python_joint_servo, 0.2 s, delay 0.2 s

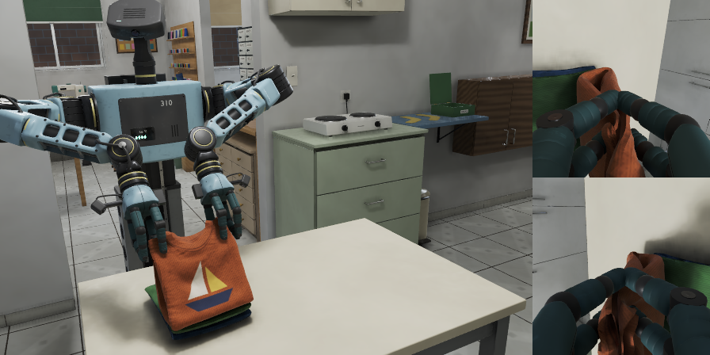R joints 101 40 -112 104 55 -58 -104, 606 -145 180, 64 3 -77, -76 -3 -64, 0, tips 19 -1 131, 19 7 133, -19 8 133, -19 -11 132. L joints 106 14 -117 92 -117 61 93, 598 23 176, 63 2 -77, 77 4 64, 0, tips 18 2 131, 19 -7 133, -19 -11 133, -19 9 132. Torso joints 708. Base. Camera 1422 -300 548, -86 43 -27, 46 89 -4
right.servo_j([1.768, 0.701, -1.949, 1.808, 0.952, -1.010, -1.817])
right.gripper.move(0.000)
right.move_thumb(0.019, -0.001, 0.131)
right.move_index(0.019, 0.007, 0.133)
right.move_middle(-0.019, 0.008, 0.133)
right.move_ring(-0.019, -0.011, 0.132)
left.servo_j([1.852, 0.243, -2.050, 1.600, -2.051, 1.071, 1.623])
left.gripper.move(0.000)
left.move_thumb(0.018, 0.002, 0.131)
left.move_index(0.019, -0.007, 0.133)
left.move_middle(-0.019, -0.011, 0.133)
left.move_ring(-0.019, 0.009, 0.132)
torso.move(0.708)
base.move(0.000, 0.000, 0.000)

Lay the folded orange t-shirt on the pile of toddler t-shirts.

right.servo_j([1.736, 0.768, -2.020, 2.000, 0.661, -1.040, -1.575])
right.move_thumb(0.019, 0.026, 0.112)
right.move_index(0.019, -0.033, 0.099)
right.move_middle(-0.019, -0.035, 0.099)
right.move_ring(-0.019, 0.031, 0.101)
left.servo_j([1.842, 0.241, -2.113, 1.778, -2.277, 1.143, 1.883])
left.move_thumb(0.018, -0.024, 0.112)
left.move_index(0.019, 0.034, 0.099)
left.move_middle(-0.019, 0.032, 0.099)
left.move_ring(-0.019, -0.033, 0.099)
